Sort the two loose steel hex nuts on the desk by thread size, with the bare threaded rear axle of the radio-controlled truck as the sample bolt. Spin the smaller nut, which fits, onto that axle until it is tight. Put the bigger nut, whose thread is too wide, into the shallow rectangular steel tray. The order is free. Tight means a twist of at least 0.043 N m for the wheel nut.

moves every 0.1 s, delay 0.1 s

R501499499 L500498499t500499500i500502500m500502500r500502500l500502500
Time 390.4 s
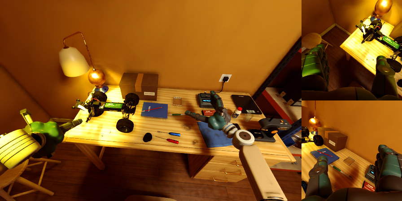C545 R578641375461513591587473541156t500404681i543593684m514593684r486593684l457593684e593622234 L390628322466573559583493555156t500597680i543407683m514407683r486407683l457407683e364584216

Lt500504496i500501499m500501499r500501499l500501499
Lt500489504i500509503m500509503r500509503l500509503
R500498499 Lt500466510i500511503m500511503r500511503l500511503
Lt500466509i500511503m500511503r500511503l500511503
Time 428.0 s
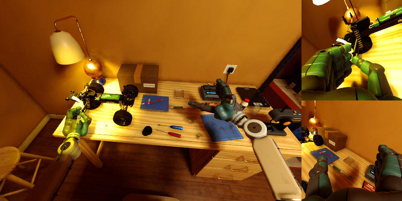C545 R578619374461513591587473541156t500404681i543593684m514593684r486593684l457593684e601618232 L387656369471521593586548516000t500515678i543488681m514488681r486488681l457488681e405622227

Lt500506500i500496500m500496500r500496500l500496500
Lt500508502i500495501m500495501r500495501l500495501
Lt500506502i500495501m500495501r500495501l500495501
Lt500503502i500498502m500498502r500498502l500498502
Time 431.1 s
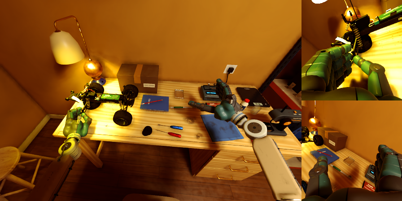C545 R578619374461513591587473541156t500404681i543593684m514593684r486593684l457593684e601618232 L387657369471521593586548516003t500518681i543489681m514489681r486489681l457489681e406622227

hold
L501495500i500507497m500507497r500507497l500507497
Lt500492497r500507497
L501500499i500506497m500506497l500506497
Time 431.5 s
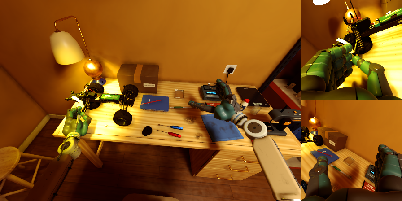C545 R578619374461513591587473541156t500404681i543593684m514593684r486593684l457593684e601618232 L386655369471520593586548516000t500514679i543492680m514492680r486492680l457492680e405622227

Lt500494498i500506498m500506498r500506498l500506498
hold
hold
hold
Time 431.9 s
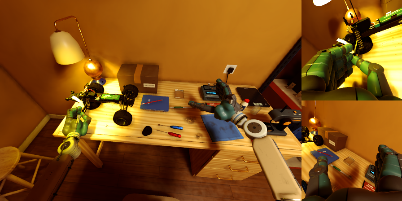C545 R578619374461513591587473541156t500404681i543593684m514593684r486593684l457593684e601618232 L386655370471520593586549517000t500513679i543493680m514493680r486493680l457493680e405622227

Li500506498m500506498r500506498l500506498
Lt500505500i500496500m500496500r500496500l500496500
Li500497500m500497500r500497500l500497500
Li500497500m500497500r500497500l500497500
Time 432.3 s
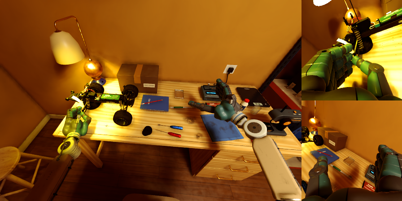C545 R578619374461513591587473541156t500404681i543593684m514593684r486593684l457593684e601618232 L386655370471520593586549516000t500514679i543491680m514491680r486491680l457491680e405622227

L501500499t500506500i500496500m500496500r500496500l500496500
Lt500507501i500496500m500496500r500496500l500496500
Lt500509501i500496500m500496500r500496500l500496500
Lt500509502i500494501m500494501r500494501l500494501
